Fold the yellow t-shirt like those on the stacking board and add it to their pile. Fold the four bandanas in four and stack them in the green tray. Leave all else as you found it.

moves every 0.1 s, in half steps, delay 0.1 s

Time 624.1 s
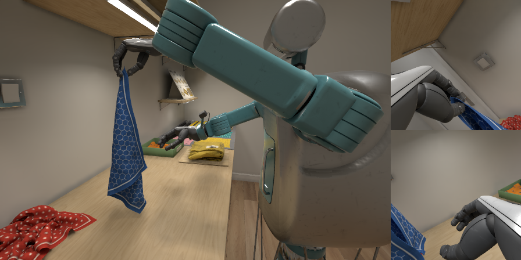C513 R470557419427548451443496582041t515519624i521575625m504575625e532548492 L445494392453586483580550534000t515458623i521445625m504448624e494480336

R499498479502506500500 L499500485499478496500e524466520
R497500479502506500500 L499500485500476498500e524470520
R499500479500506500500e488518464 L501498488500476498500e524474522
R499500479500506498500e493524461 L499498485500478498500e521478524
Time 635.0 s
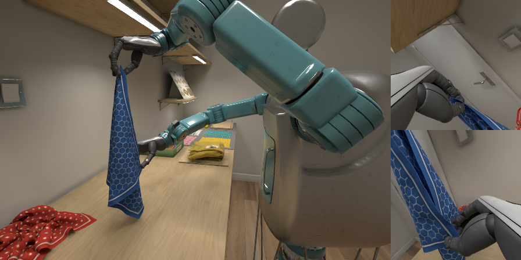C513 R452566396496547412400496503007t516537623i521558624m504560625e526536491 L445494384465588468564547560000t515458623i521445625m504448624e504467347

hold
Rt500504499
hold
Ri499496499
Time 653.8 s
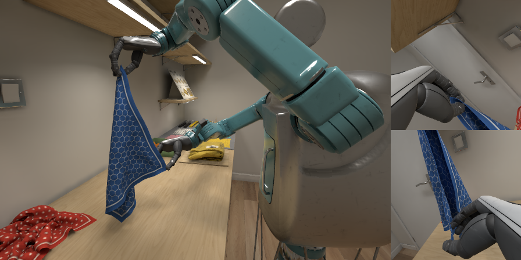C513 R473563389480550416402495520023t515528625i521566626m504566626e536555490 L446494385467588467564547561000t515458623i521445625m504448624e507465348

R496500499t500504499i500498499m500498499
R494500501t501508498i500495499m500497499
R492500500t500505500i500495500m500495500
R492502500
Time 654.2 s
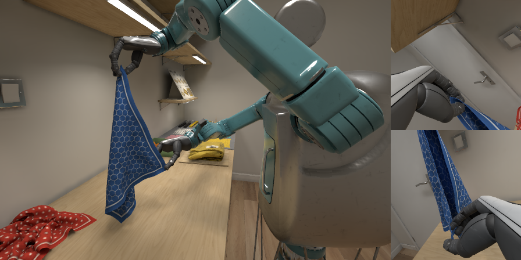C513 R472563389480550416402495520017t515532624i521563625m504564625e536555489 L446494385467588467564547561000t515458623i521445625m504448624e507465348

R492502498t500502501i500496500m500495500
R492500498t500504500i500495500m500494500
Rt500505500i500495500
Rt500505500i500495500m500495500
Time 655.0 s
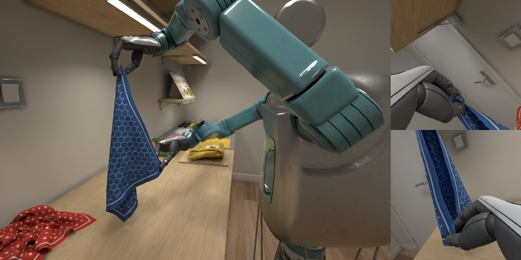C513 R470563389480550416402495520000t515539625i522553626m504552626e535555489 L446494385467588467564547561000t515458623i521445625m504448624e507465348

Rt500509497i499493498m500496498
Rt501515495i498490497m500494497
Rt502519493i498487495m500493496
hold
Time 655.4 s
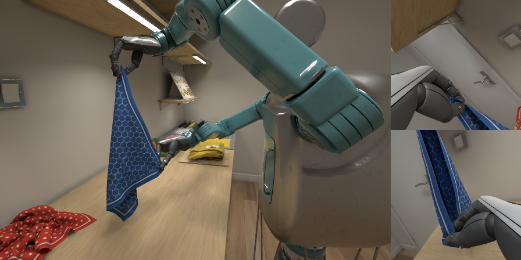C513 R470563389480550416402495520000t515539626i521551626m504550627e535555489 L446494385467588468564547561000t515458623i521445625m504448624e507465348

hold
hold
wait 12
R503496503502502499500 L499502498
R509492506505504497500 L499504496502500499500e503494497
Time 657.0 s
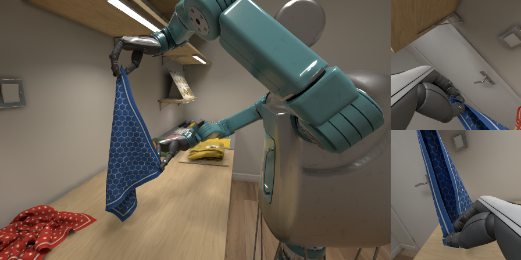C513 R470563389480550416402495520000t515539626i520551626m503550626e535555489 L446494385467588468564547561000t515458623i521445625m504448624e507465348

R514484511507506497500 L502508492503500497500e506492493
R517476514511508496500 L504512491505500495500e505492489
R523470518515510495500 L503516486505498495500e498496483
R526464519518512494500 L502518484508498494500e494498480
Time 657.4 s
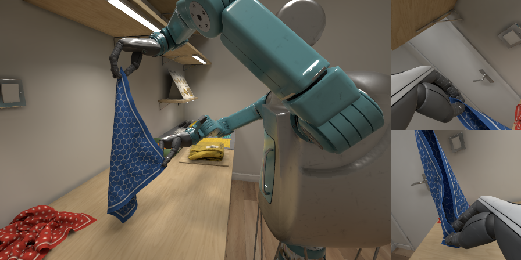C513 R473561391478555420403496524000t515539626i520551626m503550626e534553490 L446495383468590469565544562000t515458623i521445625m504448624e508464347

R530464520518514494500 L504520482508498494500
R531466518520514494500 L506522483508498492500
R531464518520514494500 L506520483506498491500
R531464518520514492500 L507522481506498491500
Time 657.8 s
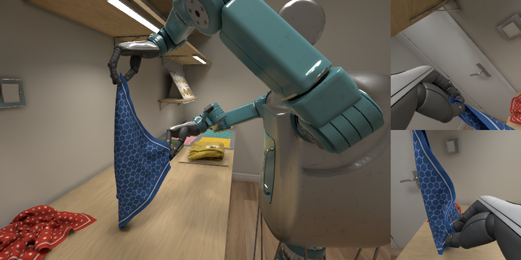C513 R479554395473566430406496533000t515539626i520551626m503550626e529546489 L447500380473593474566538565000t515458623i521445625m504448624e506463342

R531466516520514492500 L507522481508498494500
R532466514522514493500e461452472 L507522481508498494500
R532466512522514493500e461448466 L509522481508498492500
R532468512520514492500e463440466 L510522482508500492500
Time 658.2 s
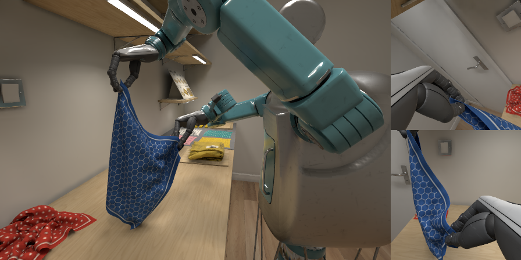C513 R485547399470576443409495542000t515539626i520551626m503549626e522538484 L449504376478595478567531568000t515458623i521445625m504448624e505464337

R532470512520514492500e467430467 L510524482508498494500
R531470509521512491500e470414470 L510524482506498493500
R531470507520510486500e479392476 L513522480506498491500e504496476
R531470507518510484500e488382481 L513522480508498492500e509488478
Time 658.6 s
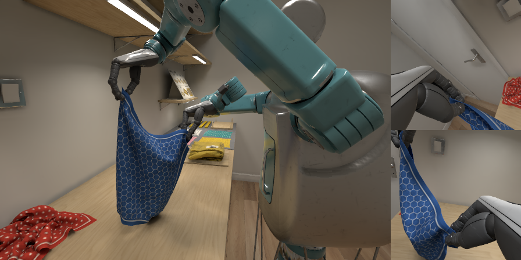C513 R492541402469585458413493549000t515539626i520551626m503549626e515524478 L451509373483597483568524570000t515458623i521445625m504448624e503465331

R531470507518510484500e499386479 L513520480508498494500e508490475
R532472505518510484500e506396475 L515524481508498494500
R532474504518510484500e510408467 L515524481506498493500
R534474502518510484500e510420465 L515524479506498493500e498502483
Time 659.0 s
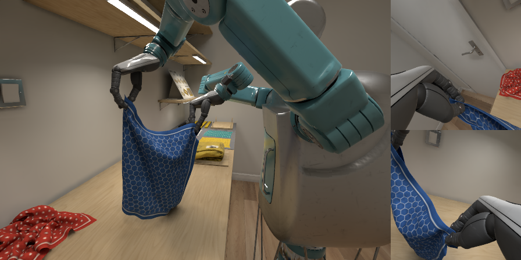C513 R499535404476593472417495555000t515539626i520551626m503549626e514501473 L454514369488599488568517572000t515458623i521445625m504448624e504464325

R535476500519510482500e515426464 L517522479508498494500e499504471
R535476500519510482500e517430463 L519522480508498494500e496510466
R533476498518510484500e519436463 L519524480508498494500e497510469
R534478496518510486500e522440460 L519524480506496493500
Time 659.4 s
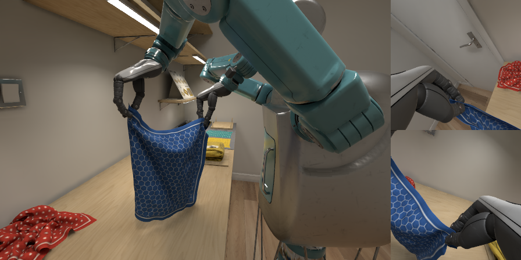C513 R506530405486598486421497561000t515539626i520551626m503549626e517485466 L458519365493600493567510573000t515458623i521445625m504448624e504465319

R530482497518508486500e520450466 L517522481506498493500
R525484498513508487500e517462471 L514518485505498495500
R519488496511506490500e515470479 L511514488
R513492497e514476485 L508508492502498499500
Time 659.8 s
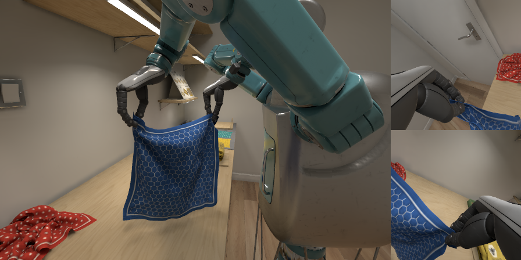C513 R513526405495600499425497566000t515539626i520551626m503549626e521474459 L461524361497600497566504575000t515458623i521445625m504448624e504467314

R506498499503500497500e508488494
hold
hold
hold
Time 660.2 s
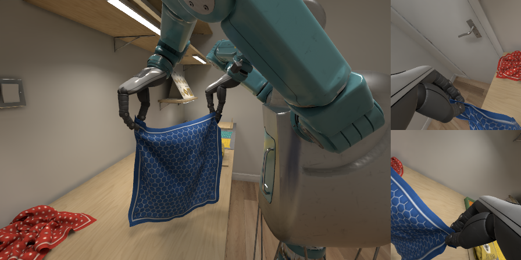C513 R515525405498600502425497566000t515539626i520551626m503549626e523471458 L463525360498600498566503575000t515458623i521445625m504448624e504467312

hold
hold
hold
hold
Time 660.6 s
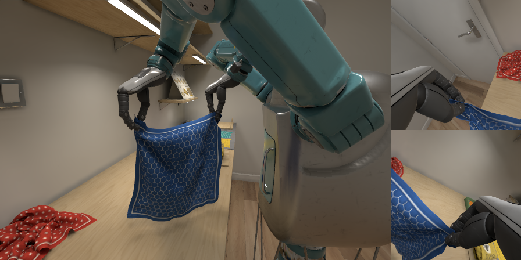C513 R515525405498600502425498566000t515539626i520551626m503549626e523471458 L463525360498600498566503575000t515458623i521445625m504448624e504467312

hold
hold
hold
hold
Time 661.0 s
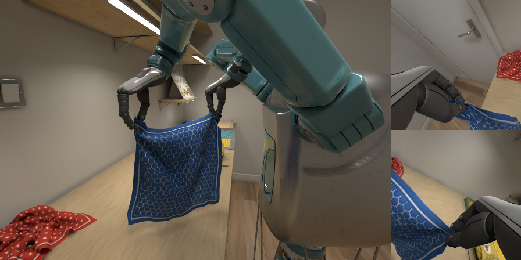C513 R515525405498600502425498566000t515539626i520551626m503549626e523471458 L463525360498600498566503575000t515458623i521445625m504448624e504467312

hold
hold
hold
hold
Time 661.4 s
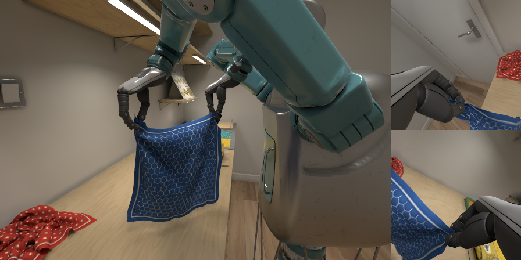C513 R515525405498600502425498566000t515539626i520551626m503549626e523471458 L463525360498600498566503575000t515458623i521445625m504448624e504467312

hold
hold
hold
hold
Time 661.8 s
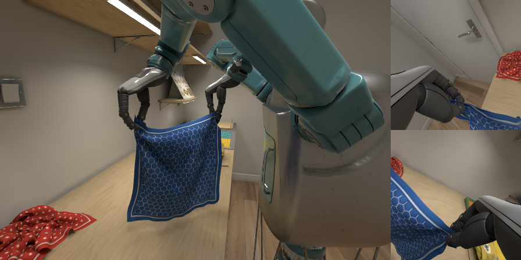C513 R515525405498600502425498566000t515539626i520551626m503549626e523471458 L463525360498600498566503575000t515458623i521445625m504448624e504467312

hold
hold
R499504504e504498501 L498506501
R498510508e509492506 L493512504
R495516513e514486510 L488520507
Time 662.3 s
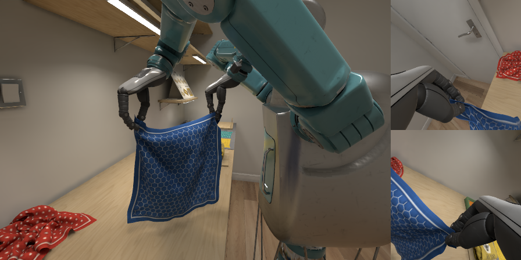C513 R515525405498600502425497566000t515539626i520551626m503549626e523471458 L462525360498600498566503575000t515458623i521445625m504448624e504467312

R491522519501500502500e518480512 L483524510
R488526524e519482517 L478528515502502500500
R483528529e520484521 L473530520
R478526532502500500500e518486521 L469528526501500502500
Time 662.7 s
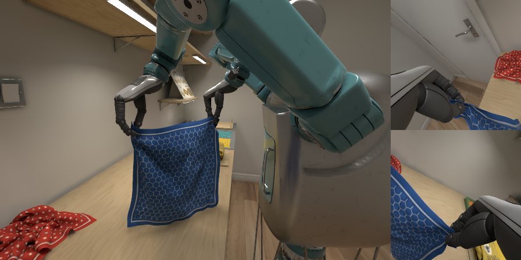C513 R513530409497600502425496566000t515539626i520551626m503549626e526468461 L459530362498600499566502575000t515458623i521445625m504448624e501469315

R475522535503500503500e520484519 L470524530503500503500
R473520535505500503500e519486517 L472520532505500503500
R471518534505500503500e512496519 L472518532505500505500
R469516534503500505500 L471516534
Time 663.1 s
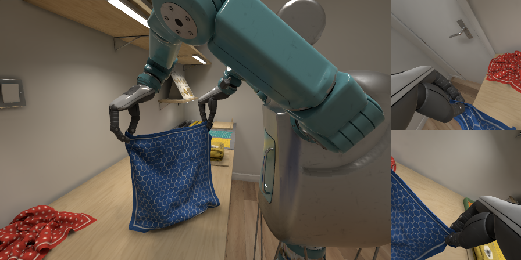C513 R508535416496600505425494566000t515539626i520551626m503549626e530465465 L453535368497600501566501575000t515458623i521445625m504448624e498473321

R469516534503500505500 L471516536503500503500
R472520532503500503500 L473518537505500503500
R472522532505500503500 L474522533505500505500
R474524531505500505500 L474526531505500505500
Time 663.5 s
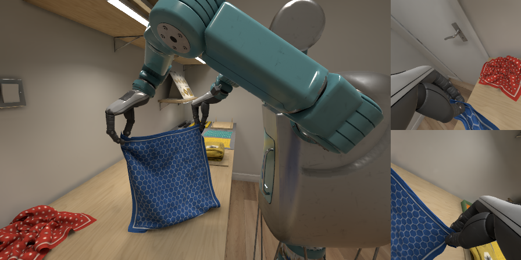C513 R501538423493600507426490566000t515539626i520551626m503549626e530467470 L447539376494600504566501575000t515458623i521445625m504448624e495476328

R474526531505500505500 L474528531507500506500
R475530529507500506500 L475528529507500506500
R477532527507500506500 L477530527507500506500
R477532525507500506500 L477532527506502508500
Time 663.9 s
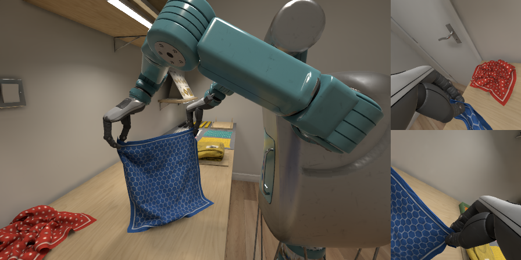C513 R496544429490599511426485565000t515539626i520551626m503549626e528470473 L441544382491599508566500575000t515458623i521445625m504448624e492481333

R477532527507500506500 L477534527506502508500e487534513
R477534527507500506500 L477534527507500506500e486538517
R477534525507500506500 L477534525507500506500
R479534526505500505500 L477534525507500506500
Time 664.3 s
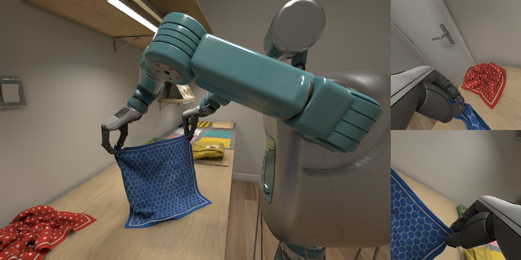C513 R491551435486598516427479565000t515539626i520551626m503549626e526474474 L436551388487598512566500575000t515458623i521445625m504448624e490488337

R479532526505500505500 L477534525505500505500
R479534526505500505500 L477534525505500505500
R477536525505500505500 L479536526505500505500
R477536525505500505500 L480536524505500505500
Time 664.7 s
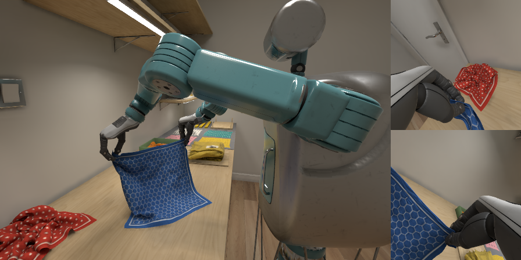C513 R486558441483596520427474564000t515539626i520551626m503549626e523479475 L431558394483597516566499575000t515458623i521445625m504448624e488494342

R477536525505500505500 L480536524505500503500
R480536524505500505500 L478536524505500503500
R480536522 L480536524505500505500
R483532521503500503500 L483532521505500505500
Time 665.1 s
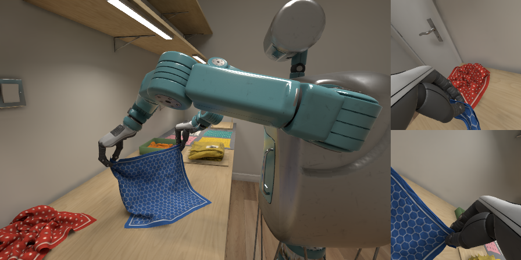C513 R481566446479595523428469563000t515539626i520551626m503549626e521485476 L427566399481596519566498575000t515458623i521445625m504448624e488501347

R486528517503500503500 L486528517
R491520512503500503500 L489520514503500503500
R494514509e496518507 L492514508
Re499516512
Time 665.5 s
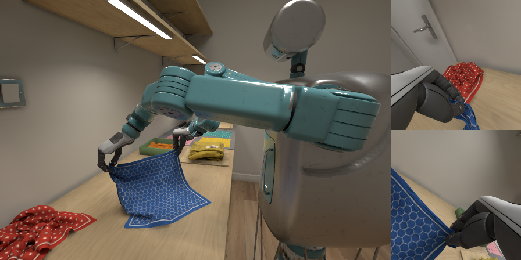C513 R478571450478594525429467562000t515539626i520551626m503549626e519489477 L424572403478595522566498575000t515458623i521445625m504448624e488507352

R500502502
L500500500
hold
hold
hold
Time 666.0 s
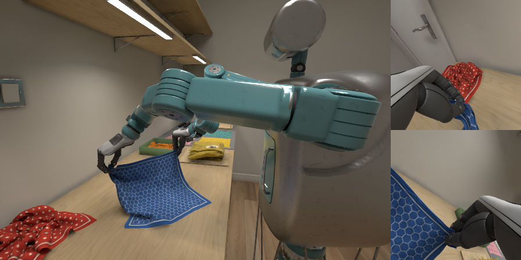C513 R478572450478594526429466562000t515539626i520551626m503549626e519491478 L423573403478595522566498575000t515458623i521445625m504448624e488507352

R503494497 L503494497
R506486493 L506486493499500498500
R510474486499500498500 L511474488497500497500
R514466483495500497500 L515466481495500497500
R520458478495500495500 L520456476495500497500
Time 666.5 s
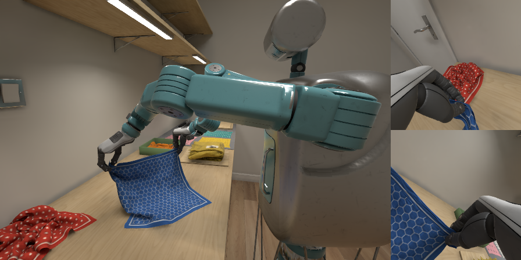C513 R479569449478594525429467562000t515539626i520551626m503549626e520489478 L424570402479595521566498575000t515458623i521445625m504448624e488505350

R523452475495500495500e515464497 L523452471495500495500
R523450473493500494500e517462496 L526450469495500495500
R523452471493500494500 L528450468493500494500
R525452471493500494500 L528452468493500494500
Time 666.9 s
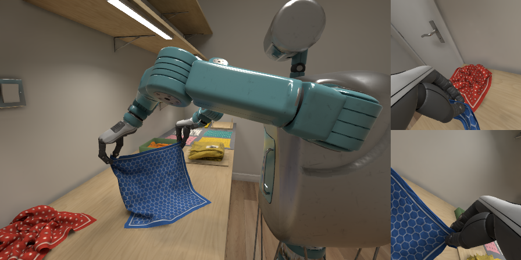C513 R484560444481596521428472563000t515539626i520551626m503549626e523483478 L429560396481597518566499575000t515458623i521445625m504448624e488497344

R525454471495500495500 L528454468494500492500
R525454471495500495500 L529454466494498492500
R526456469493500494500 L531456464493498494500
R526458469493500494500 L531458464493500494500e514460468
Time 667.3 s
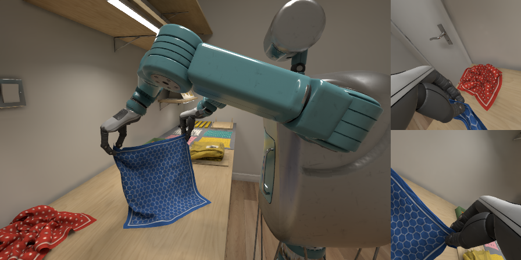C513 R489550437485597517427477564000t515539626i520551626m503549626e526477477 L435550389486598513566499575000t515458623i521445625m504448624e489490337

R526460469495500495500 L531458464493500494500e514464466
R526458469495500495500 L532458462495500495500e513468464
R524458469495500495500 L532458462495500495500
R526458469e522460478 L532460462
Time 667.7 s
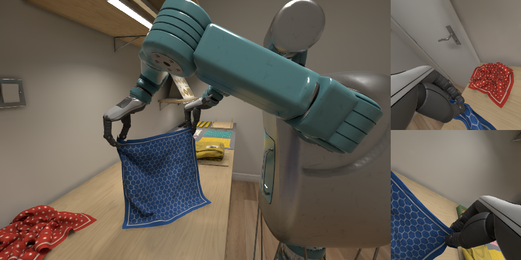C513 R494543432488598513426482565000t515539626i520551626m503549626e528472475 L441543383488599510566500575000t515458623i521445625m504448624e492483329

R526462469497500497500e529452474 L534462463495500497500
R526462469495500497500e528460478 L534462459495500495500
R526464469495500495500 L534462459495500495500
R526470469495500495500 L536470459495500495500
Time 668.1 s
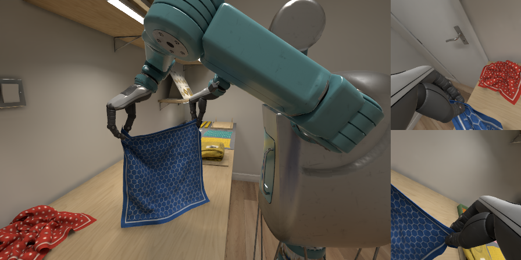C513 R500533424491599510426486565000t515539626i520551626m503549626e533464470 L449533373491599506566501575000t515458623i521445625m504448624e495477321

R526472467495500495500 L537472457495500497500e525472465
R527478465495500497500 L539478456495498497500e533464467
R527484465495500497500 L542484452495498495500e531470464
R527492465 L542492452495496495500
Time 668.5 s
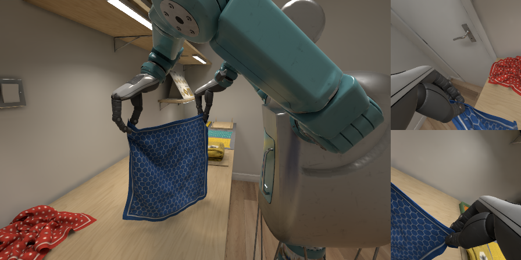C513 R506527417494600506425491566000t515539626i520551626m503549626e535461467 L457527364494600503566502575000t515458623i521445625m504448624e500472313

R527494465497500497500 L542494452497492495500
R526496467 L542496452499490498500
R524496469497500497500 L542496454499490498500
R521498472 L539498458497492497500
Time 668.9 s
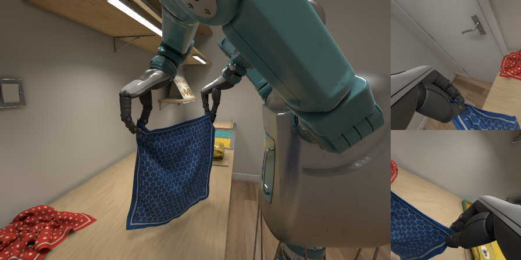C513 R512526410495600504425494566000t515539626i520551626m503549626e535459461 L466526354496600501563502578000t515458623i521445625m504448624e505469304

R518500477499500498500 L533498465497494497500
R512500484 L524500475499494498500
R506498491 L514500483
R503500497 L506500491
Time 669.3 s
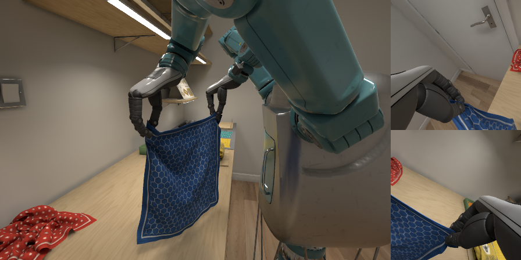C513 R515526405497600503425496566000t515539626i520551626m503549626e535458456 L473526347498600499559502581000t515458623i521445625m504448624e508470298

R500500498
L500500500498500500500
hold
hold
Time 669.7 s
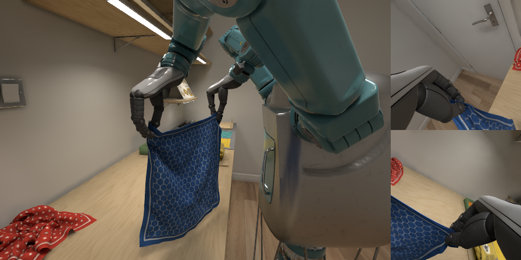C513 R516526404497600503425496566000t515539626i520551626m503549626e535457455 L474526345498600499558502581000t515458623i521445625m504448624e508470297

hold
hold
hold
hold
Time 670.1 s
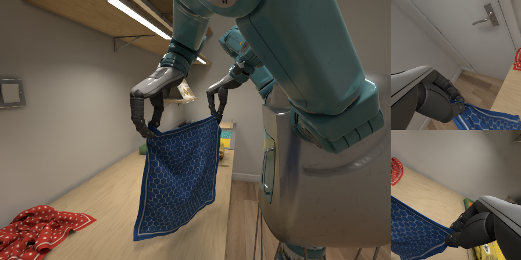C513 R516526404497600503425496566000t515539626i520551626m503549626e535457455 L474526345498600499558502581000t515458623i521445625m504448624e508470297

hold
hold
hold
hold
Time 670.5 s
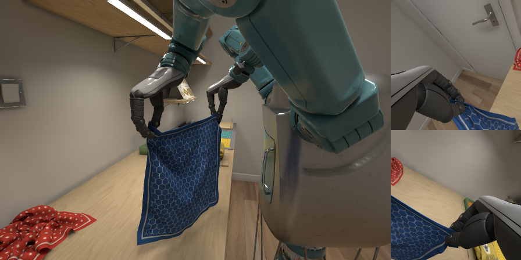C513 R516526404497600503425496566000t515539626i520551626m503549626e535457455 L474526345498600499558502581000t515458623i521445625m504448624e508470297

hold
hold
hold
hold
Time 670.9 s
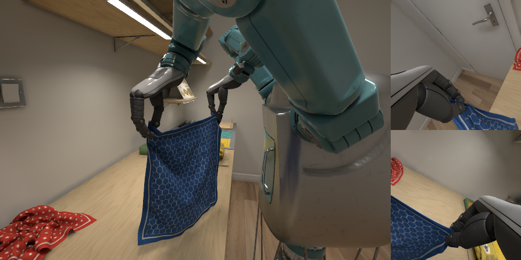C513 R516526404497600503425496566000t515539626i520551626m503549626e535457455 L474526345498600499558502581000t515458623i521445625m504448624e508470297

hold
hold
hold
hold
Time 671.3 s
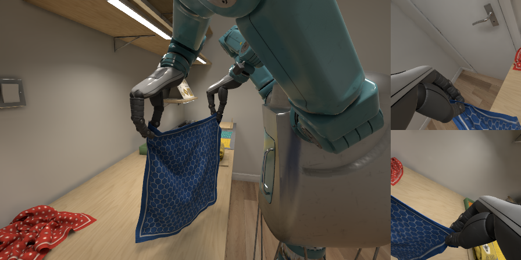C513 R516526404497600503425496566000t515539626i520551626m503549626e535457455 L474526345498600499558502581000t515458623i521445625m504448624e508470297

hold
hold
hold
hold
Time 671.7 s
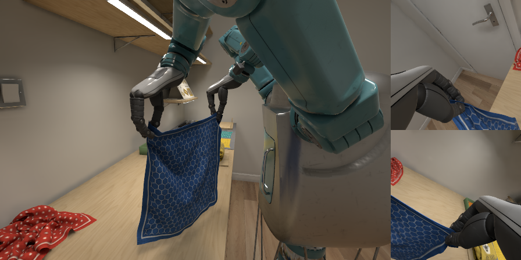C513 R516526404497600503425496566000t515539626i520551626m503549626e535457455 L474526345498600499558502581000t515458623i521445625m504448624e508470297

hold
R500502502 L500506502
R500504502 L500514502
R497508503 L497524505
R495512505499502498500 L494530507
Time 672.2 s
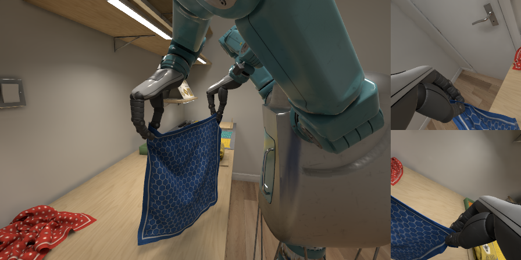C513 R516526405497600503425496566000t515539626i520551626m503549626e535458456 L474527346498600499558502581000t515458623i521445625m504448624e508470298

R491516510 L489536514e486506517
R488520516 L485540519
R485522521 L479538526
R479522526 L475532529
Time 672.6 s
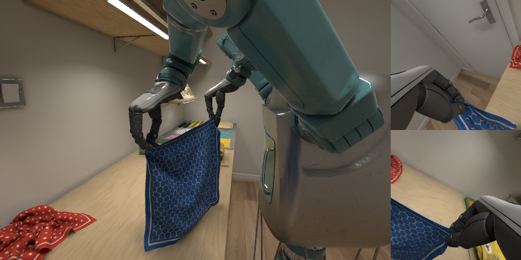C513 R514529407498600502425497567000t515539626i520551626m503549626e534459457 L472534348498600498558502581000t515458623i521445625m504448624e504472301

R479520528 L470524532502500500500
R479518528501500502500 L469520534503500503500
R479516528503500503500 L469516536503502503500
R479514526503500503500 L469514536503502503500
